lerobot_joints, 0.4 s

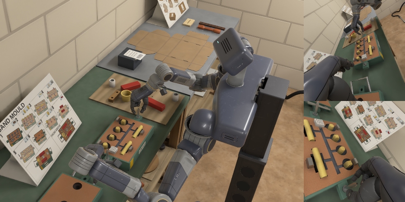R joints 39 56 -68 113 50 -83 18, 457 -58 951, 2 3 -100, 78 63 3, 10, tips 15 28 124, 15 65 125, 6 43 69, -10 41 61, -22 40 55. L joints 78 72 -43 74 107 -115 -64, 391 423 1063, 6 -16 -98, -34 92 -17, 96, tips 15 12 123, 21 -106 124, 4 -106 125, -13 -107 122, -28 -104 102. Torso joints 551. Base. Camera -111 1221 2109, 29 -74 -61, -91 -41 7
{"right_j1.pos": 38.9, "right_j2.pos": 55.6, "right_j3.pos": -68.1, "right_j4.pos": 112.8, "right_j5.pos": 50.2, "right_j6.pos": -82.9, "right_j7.pos": 18.2, "right_grip.pos": 11, "right_thumb_x.pos": 14.9, "right_thumb_y.pos": 28.5, "right_thumb_z.pos": 124.3, "right_index_x.pos": 15.1, "right_index_y.pos": 64.9, "right_index_z.pos": 125.5, "right_middle_x.pos": 6.3, "right_middle_y.pos": 42.9, "right_middle_z.pos": 68.9, "right_ring_x.pos": -10.0, "right_ring_y.pos": 41.1, "right_ring_z.pos": 61.3, "right_little_x.pos": -22.0, "right_little_y.pos": 39.7, "right_little_z.pos": 54.9, "left_j1.pos": 77.5, "left_j2.pos": 71.9, "left_j3.pos": -43.4, "left_j4.pos": 74.3, "left_j5.pos": 107.3, "left_j6.pos": -115.3, "left_j7.pos": -63.9, "left_grip.pos": 100, "left_thumb_x.pos": 15.0, "left_thumb_y.pos": 12.0, "left_thumb_z.pos": 123.1, "left_index_x.pos": 21.1, "left_index_y.pos": -105.7, "left_index_z.pos": 124.2, "left_middle_x.pos": 4.0, "left_middle_y.pos": -106.2, "left_middle_z.pos": 125.3, "left_ring_x.pos": -12.5, "left_ring_y.pos": -106.9, "left_ring_z.pos": 121.5, "left_little_x.pos": -28.1, "left_little_y.pos": -104.4, "left_little_z.pos": 102.2, "t1.pos": 551.1, "forward.pos": 0.0, "left.pos": 0.0, "turn_left.pos": 0.0}

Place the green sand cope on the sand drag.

{"right_j1.pos": 36.5, "right_j2.pos": 60.5, "right_j3.pos": -63.5, "right_j4.pos": 112.7, "right_j5.pos": 54.5, "right_j6.pos": -86.5, "right_j7.pos": 20.2, "right_grip.pos": 9, "right_thumb_x.pos": 15.0, "right_thumb_y.pos": 29.7, "right_thumb_z.pos": 124.3, "right_index_x.pos": 14.9, "right_index_y.pos": 64.7, "right_index_z.pos": 125.4, "right_middle_x.pos": 6.3, "right_middle_y.pos": 42.9, "right_middle_z.pos": 71.2, "right_ring_x.pos": -9.9, "right_ring_y.pos": 40.6, "right_ring_z.pos": 66.3, "right_little_x.pos": -21.6, "right_little_y.pos": 38.7, "right_little_z.pos": 58.5, "left_j1.pos": 74.4, "left_j2.pos": 75.9, "left_j3.pos": -49.6, "left_j4.pos": 68.4, "left_j5.pos": 110.6, "left_j6.pos": -113.2, "left_j7.pos": -69.9, "left_grip.pos": 100, "left_thumb_x.pos": 15.0, "left_thumb_y.pos": 12.0, "left_thumb_z.pos": 123.1, "left_index_x.pos": 21.1, "left_index_y.pos": -105.7, "left_index_z.pos": 124.2, "left_middle_x.pos": 4.0, "left_middle_y.pos": -106.2, "left_middle_z.pos": 125.3, "left_ring_x.pos": -12.5, "left_ring_y.pos": -106.9, "left_ring_z.pos": 121.5, "left_little_x.pos": -28.1, "left_little_y.pos": -104.4, "left_little_z.pos": 102.2, "t1.pos": 550.4, "forward.pos": -0.1, "left.pos": 0.0, "turn_left.pos": 0.0}
